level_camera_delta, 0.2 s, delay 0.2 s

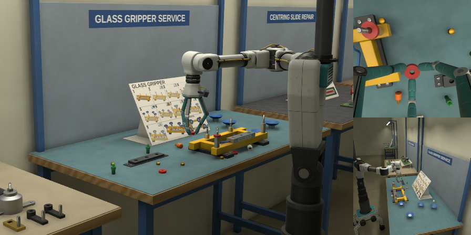R 70 510 2097, -1 100 -1, -99 -1 -16, 26, tips 0 -19 199, 16 10 199, -17 10 199. Base. Camera 618, 0 21 98, 100 -2 0

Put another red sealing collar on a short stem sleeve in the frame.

R554476597500500500485t500505499i493494497m508496497 B500500500
